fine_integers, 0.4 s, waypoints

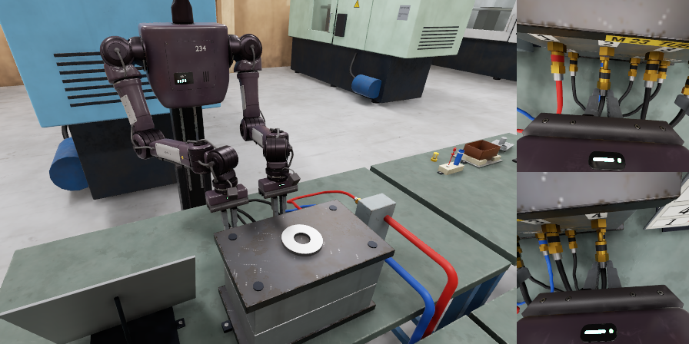R 561 -19 1020, 20 0 -98, 0 -100 0, 13. L 560 142 1020, 20 0 -98, 0 -100 0, 13. Base. Camera 1180 -208 1586, -79 35 -51, 40 92 1
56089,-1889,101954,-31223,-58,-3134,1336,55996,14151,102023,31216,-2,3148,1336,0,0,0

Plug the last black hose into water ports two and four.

57735,-1930,101960,-31188,-43,-3298,37,57644,14161,102058,31239,12,3383,37,-2,5,5
